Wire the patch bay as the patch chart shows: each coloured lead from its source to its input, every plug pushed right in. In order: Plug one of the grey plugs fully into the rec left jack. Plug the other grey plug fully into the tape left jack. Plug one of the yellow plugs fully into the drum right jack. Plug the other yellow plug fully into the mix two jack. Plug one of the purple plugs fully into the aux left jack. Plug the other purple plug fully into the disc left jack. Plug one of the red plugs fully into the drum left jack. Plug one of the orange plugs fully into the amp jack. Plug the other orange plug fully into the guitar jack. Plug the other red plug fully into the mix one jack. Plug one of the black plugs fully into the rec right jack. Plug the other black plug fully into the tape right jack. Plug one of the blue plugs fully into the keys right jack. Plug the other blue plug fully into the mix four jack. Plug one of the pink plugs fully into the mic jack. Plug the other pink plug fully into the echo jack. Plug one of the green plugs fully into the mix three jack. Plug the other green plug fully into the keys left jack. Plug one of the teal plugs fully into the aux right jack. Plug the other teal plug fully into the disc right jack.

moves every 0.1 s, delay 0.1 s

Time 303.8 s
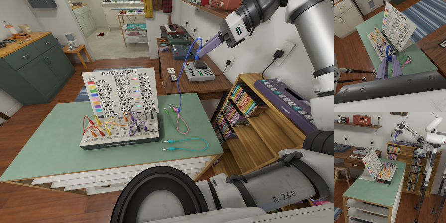C548 R526539351430569519526500596013e579550267

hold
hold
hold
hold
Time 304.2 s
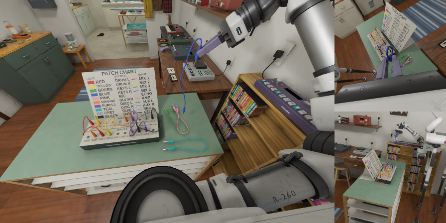C548 R526539351430569519526500596013e579550267

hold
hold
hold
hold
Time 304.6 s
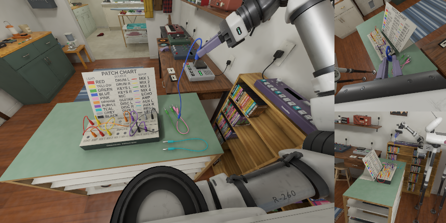C548 R526539351430569519526500596013e579550267

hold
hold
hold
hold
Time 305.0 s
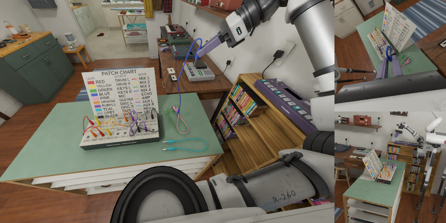C548 R526539351430569519526500596013e579550267

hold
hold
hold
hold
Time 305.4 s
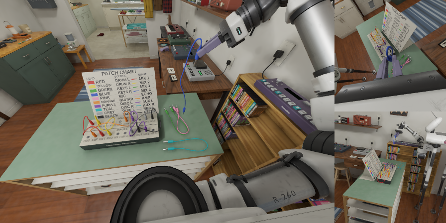C548 R526539351430569519526500596013e579550267

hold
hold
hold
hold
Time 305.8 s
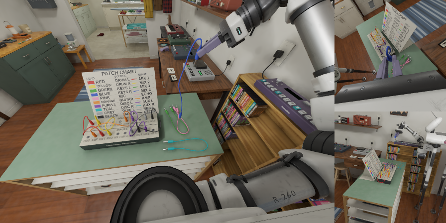C548 R526539351430569519526500596013e579550267

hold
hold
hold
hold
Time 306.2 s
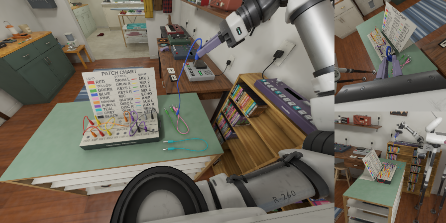C548 R526539351430569519526500596013e579550267

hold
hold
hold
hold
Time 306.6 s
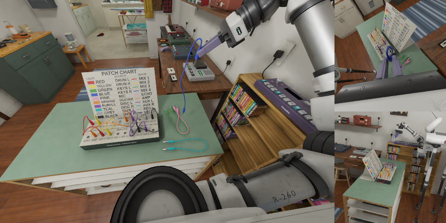C548 R526539351430569519526500596013e579550267

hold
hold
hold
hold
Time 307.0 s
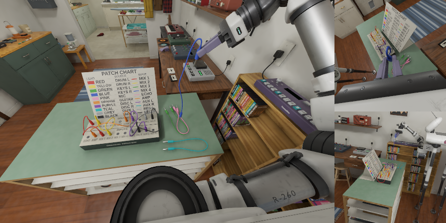C548 R526539351430569519526500596013e579550267

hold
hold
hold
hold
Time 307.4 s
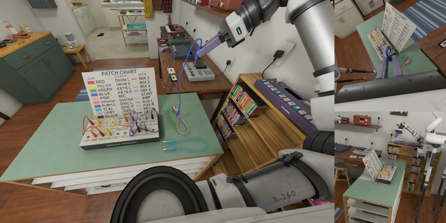C548 R526539351430569519526500596013e579550267

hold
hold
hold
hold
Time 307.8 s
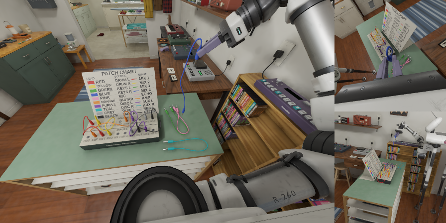C548 R526539351430569519526500596013e579550267

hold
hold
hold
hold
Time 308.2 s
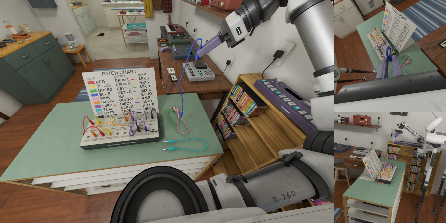C548 R526539351430569519526500596013e579550267

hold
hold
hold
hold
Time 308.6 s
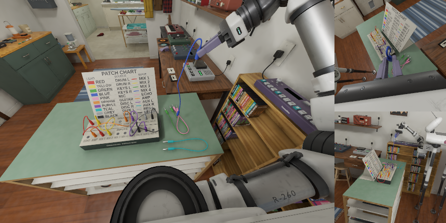C548 R526539351430569519526500596013e579550267

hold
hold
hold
R498493496500501500500
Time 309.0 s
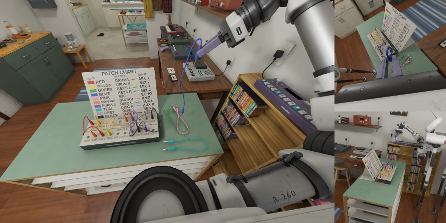C548 R526539351430569519526500596013e579550267

R496485490500502499500
R491479480500503499500e501500494
R488478472500504500500e502501490
R489484473499504500500
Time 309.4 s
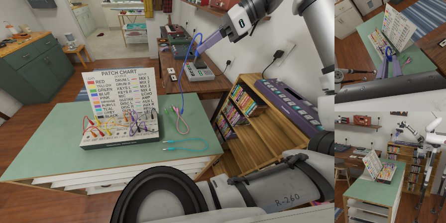C548 R524534346432570521529500596013e579549265

R492491478499503500500
R495497488
hold
hold
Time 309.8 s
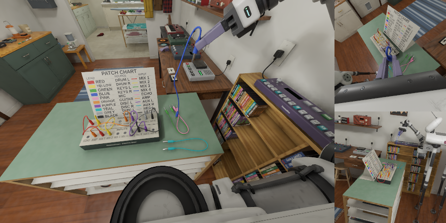C548 R520529337433570524533500594013e580548260

hold
R500499500
hold
hold
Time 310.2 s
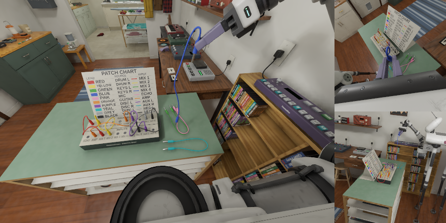C548 R520529337432570523533501594013e580548260

hold
hold
B499501500
B494506500
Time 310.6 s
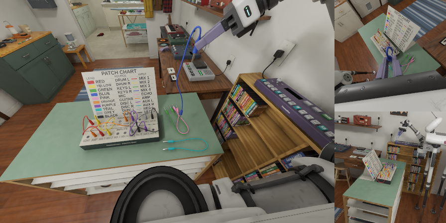C548 R520529337432570523533500594013e580548260

B486513500
B478521501
B472528501
B467534501
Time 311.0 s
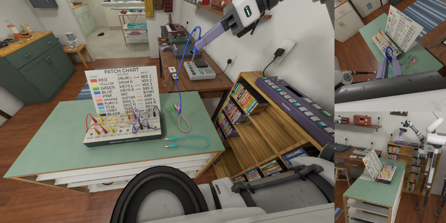C548 R520529337432570523533501594013e578548258

B463538501
B460540501
B459540501
B461539501
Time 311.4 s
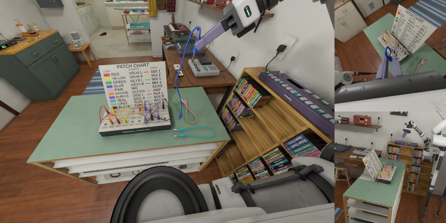C548 R520529337432570523533500594013e580548260

B464536501
B467533501
B472527501
B479521501
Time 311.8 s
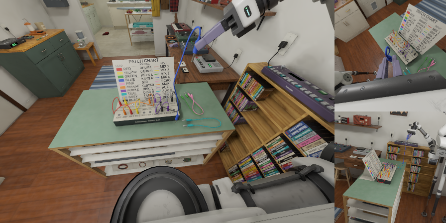C548 R520529337432570523533500594013e579548259

R501501501 B487513500
B494506500
hold
hold
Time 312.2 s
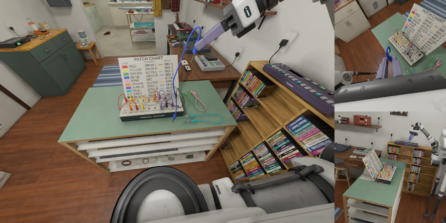C548 R520529337433570523533500594013e580548260

hold
hold
hold
hold
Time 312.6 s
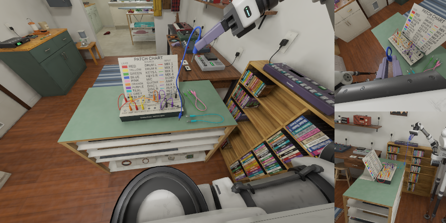C548 R520529337432570523533500594013e580548260

hold
hold
hold
hold
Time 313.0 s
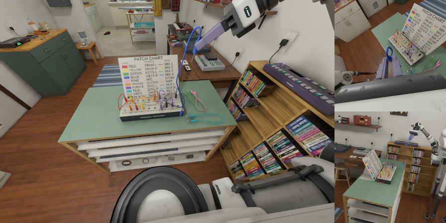C548 R520529337432570523533500594013e580548260

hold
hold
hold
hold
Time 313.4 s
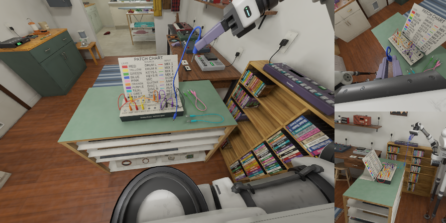C548 R520529337432570523533500594013e580548260

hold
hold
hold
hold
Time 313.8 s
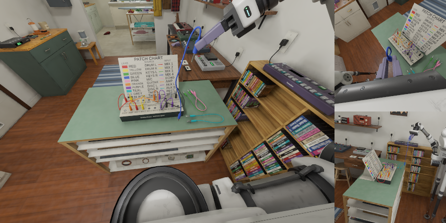C548 R520529337432570523533500594013e580548260

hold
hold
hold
R498493506501500503500
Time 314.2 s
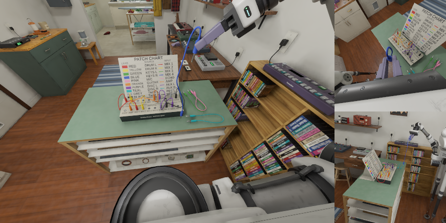C548 R520529337432570523533500594013e580548260

R494486514503501507500
R485478525505501512500e498512529
R475474533506502516500
R462477536506503518500
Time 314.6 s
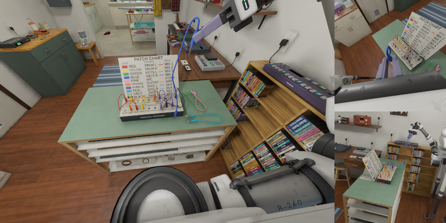C548 R517523343427562527534500594013e579550266

R452483533507504518500
R445490529507505517500e496513521
R441494527507505516500e495509518
R439497526506506514500e494506518
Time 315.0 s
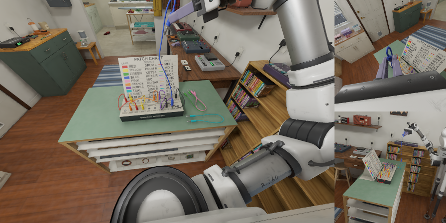C548 R496516359415537536539500592013e576556281

R439499525506506512500e491499519
R439500524505507510500e488489518
R439500523505508509500e485479515
R438501521504508507500e481465511
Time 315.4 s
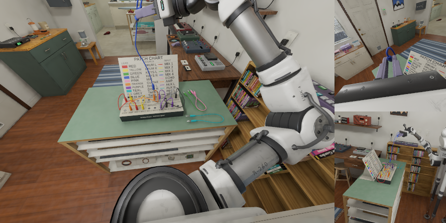C548 R473515368413522545546500589013e573554287

R439503519503509505500e477457508
R440504514502510504500e471451506
R442504509502510503500e464442498
R450505505501508501500e464450499
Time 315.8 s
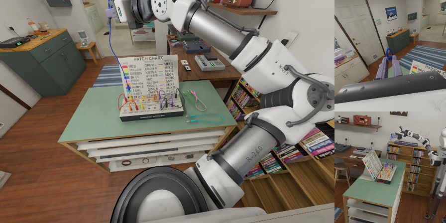C548 R448515377418513556556500583013e563538292

R459506503501507500500e471474510
R465506503500507500500e477497524
R464506503500507500500e477514538
R454508503499509499500e465527554
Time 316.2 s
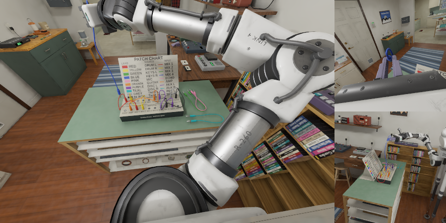C548 R427518379425511565566500576013e548527301

R444514504498511498500e448534563
R441521504497513496500e434535560
R444528504496514495500e426537552
R449537502494515495500e425531538
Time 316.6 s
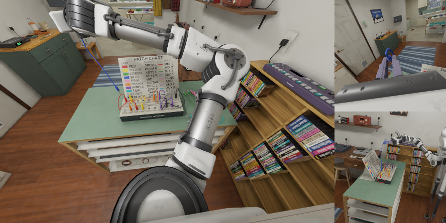C548 R404524381437517575577500564013e522542325

R455546502492516494500e431515522
R467553501490516493500e442505510
R480556500488517493500e453504505
R497559501487516493500e468508504
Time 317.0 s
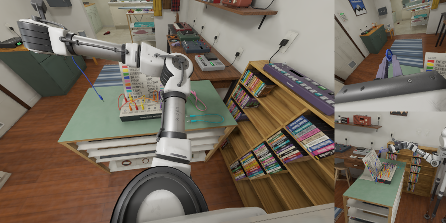C548 R388541382454529584588500548013e502546331

R512558502487515494500e484512504
R528554505487514496500e502516505
R540549507487513496500e515514504
R548543509487513497500e523515504
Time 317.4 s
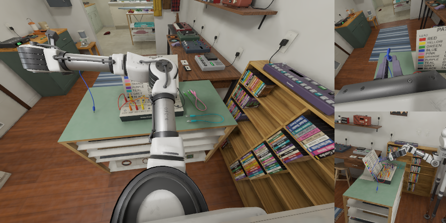C548 R392565382476548584596500527013e494551333

R552538508487513497500e528513502
R555532509487513498500e531506499
R559525510486513498500e534502496
R562518510486513499500e535504495
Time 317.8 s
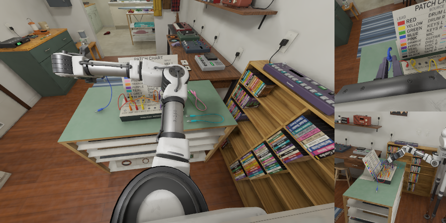C548 R416583387495565575600500506013e510556334

R562515510488512500500e539507493
R560516510492509500500e541509491
R557521510494506500500e542513489
R549532509496504500500e536519490
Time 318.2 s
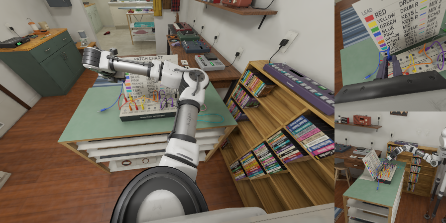C548 R439589390505576565600500492013e522559331

R538543507497504500500e529524492
R524548504498503500500e519525495
R513547502498502500500e511531498
R506540501
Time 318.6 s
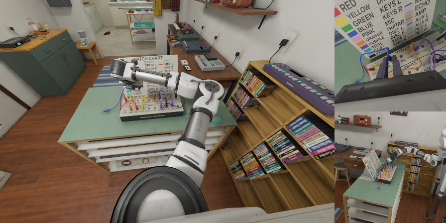C548 R456606393508579561599500487013e535568328

R502532500
R500521500500501500500
R500512500
R500506500
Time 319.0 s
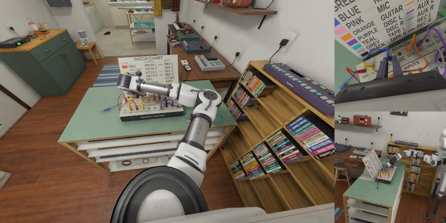C548 R457620393509579560599500486013e536577328

hold
hold
hold
hold
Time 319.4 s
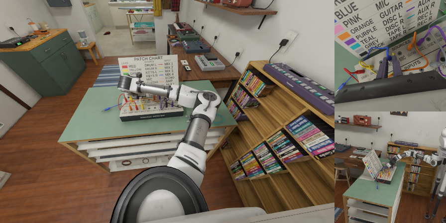C548 R457621393509579560599500485013e536578328

hold
hold
hold
hold
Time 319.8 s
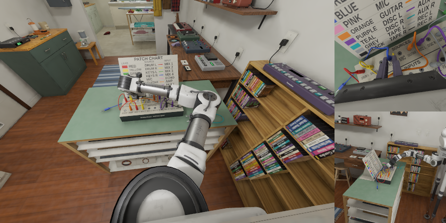C548 R457621393509579560599500485013e536578328

hold
R499501502
R498502504501500500500
R498502505
R498502504501500500500
